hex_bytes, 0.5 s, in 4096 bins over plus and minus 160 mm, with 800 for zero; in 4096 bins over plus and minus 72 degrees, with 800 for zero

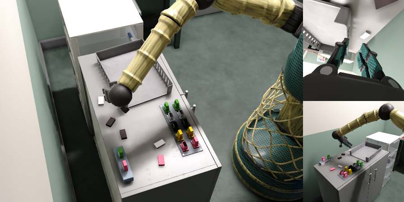R -149 1151 976, -23 71 66, -94 0 -33, 36. Base. Camera 1264, 1 78 63, 100 -2 0

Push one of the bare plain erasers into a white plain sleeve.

815A1CA7F8FC8078F5ADC800800800
